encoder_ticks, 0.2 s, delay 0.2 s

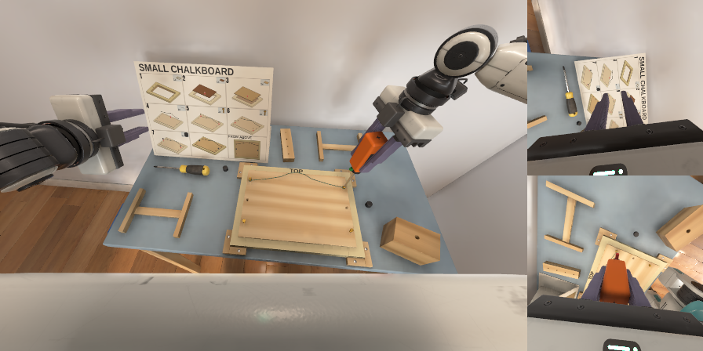R joints 82 58 -82 103 95 -86 -55, 447 -249 173, -3 19 -98, -99 -17 0, 42. L joints 23 74 -31 141 24 -66 -25, 501 296 252, 85 0 -52, 52 -1 85, 30. Torso joints 393. Base. Head 0 57. Camera 139 1 569, 55 0 -84, 0 -100 0
2978,2713,1119,3224,3133,1073,1417,42,2308,2894,1693,3648,2318,1297,1766,30,393,0,0,2048,2049,2695

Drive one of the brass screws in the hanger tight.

2970,2714,1116,3222,3131,1081,1413,32,2310,2892,1692,3647,2320,1295,1764,30,393,0,0,2048,2050,2695
